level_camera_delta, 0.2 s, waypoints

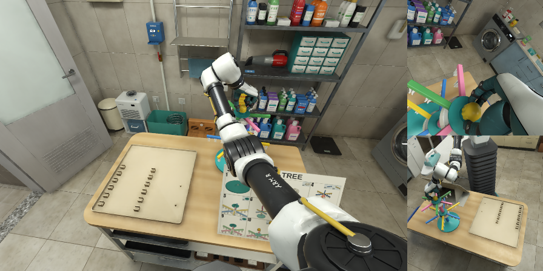R 167 427 649, 0 100 -1, 93 0 38, 27, tips 15 25 125, 24 67 126, 6 67 126, -10 43 56, -22 42 51. Base. Head -30 42. Camera 790, 0 67 74, 100 0 0

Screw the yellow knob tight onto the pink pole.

R501500500501450500504t500498500i500502500m500502500r500500500l500500500 B500500500
